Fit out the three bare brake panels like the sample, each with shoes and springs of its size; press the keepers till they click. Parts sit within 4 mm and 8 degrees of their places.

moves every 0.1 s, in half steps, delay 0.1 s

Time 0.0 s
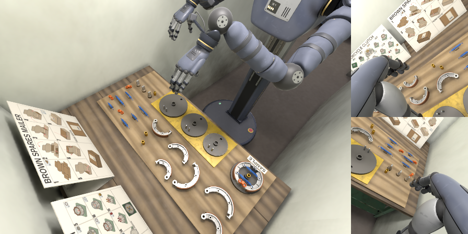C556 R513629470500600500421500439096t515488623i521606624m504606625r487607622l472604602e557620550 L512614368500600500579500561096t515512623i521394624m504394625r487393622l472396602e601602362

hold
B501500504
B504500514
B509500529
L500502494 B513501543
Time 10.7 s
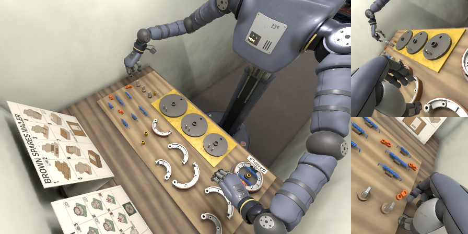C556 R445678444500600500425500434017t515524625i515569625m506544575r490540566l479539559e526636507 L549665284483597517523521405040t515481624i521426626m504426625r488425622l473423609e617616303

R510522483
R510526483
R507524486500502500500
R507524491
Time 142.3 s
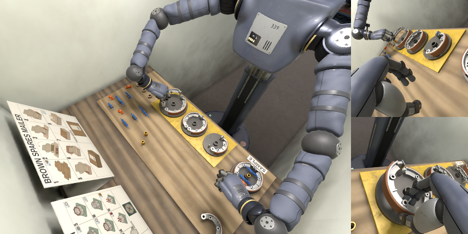C556 R487680401506599509599495488017t515530624i524564625m507561625r490543556l478542551e484608465 L549664284483597518524521405035t515479624i524428625m506428625r490460566l479461560e615618304

R500504500
R500504500
R500504500i498487495m498490496
R500504500
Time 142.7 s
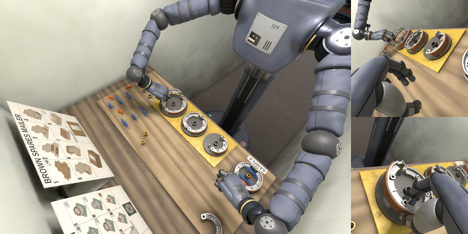C556 R487681401507599509599495488017t515530624i524564625m507561625r490543556l478542551e484608464 L549664284483597518524521405035t515479624i524428625m506428625r490460566l479461560e615618304

R503504501
R503502501
R500500500
hold
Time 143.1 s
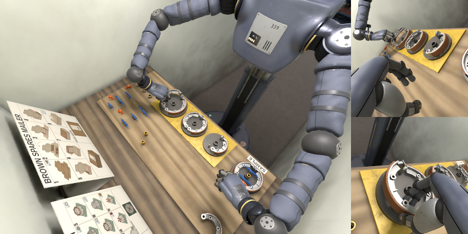C556 R487682401506599509599495488017t514530624i523563625m506561625r490543556l478542551e484609464 L549664284483597518524521405035t515479624i524428625m506428625r490460566l479461560e615618304

hold
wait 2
R501500502501500502500
R501502502501500504500
R501506502
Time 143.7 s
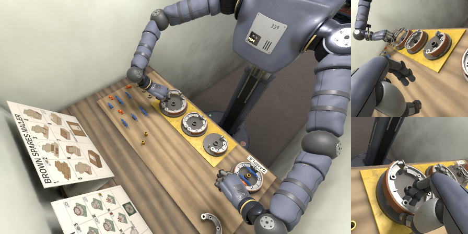C556 R487682401506599509599496488017t514530624i523563625m506561625r490543556l478542551e484609464 L549664284483597518524521405035t515479624i524428625m506428625r490460566l479461560e615618304

R500508500
R500510500
R500510500
R500508500
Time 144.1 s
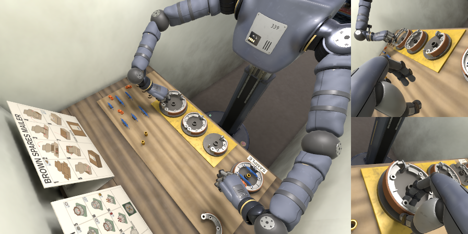C556 R487684401505599510599496488017t514530624i523563625m506561625r490543556l478542551e484609464 L549664284483597518524521405035t515479624i524428625m506428625r490460566l479461560e615618304

R500508500
R500508500
R500510500
R500510500m500491497
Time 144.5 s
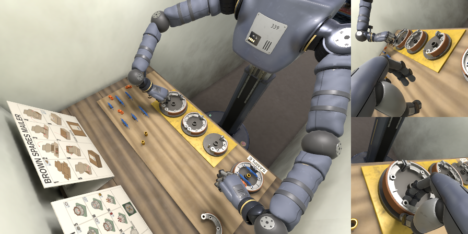C556 R487686401505599510599496488017t514530624i523563625m506561625r490543556l478542551e485610463 L549664284483597518524521405035t515479624i524428625m506428625r490460566l479461560e615618304

R503508501e499498498
R503506501500504500500e498496501
R503504501500506500500
R503500501500506500500
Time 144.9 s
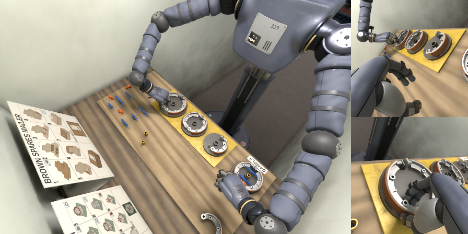C556 R487688401505599510599497486017t514530624i523563625m506562626r490543556l478542551e485610463 L549664284483597518524521405035t515479624i524428625m506428625r490460566l479461560e615618304

R503500501500506500500
hold
hold
hold
Rt501510497i499494498m500495498 L494502502500492500500
